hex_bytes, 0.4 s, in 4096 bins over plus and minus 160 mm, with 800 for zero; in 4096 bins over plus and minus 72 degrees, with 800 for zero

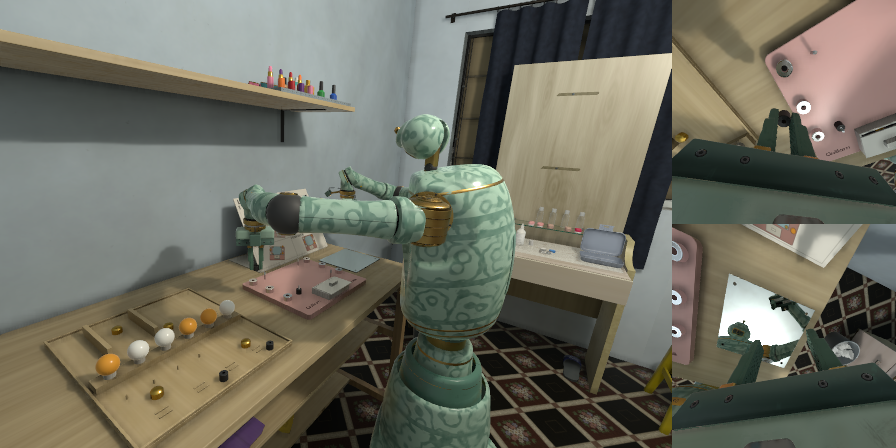R 59 356 1338, 0 100 1, 0 -1 100, 61. L -232 390 916, 1 100 -1, 97 0 23, 17. Base. Camera 500, 1 26 97, 100 -5 0

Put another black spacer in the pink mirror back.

800800800800800800720BCB90E8EC7FF8068E8E84800800800
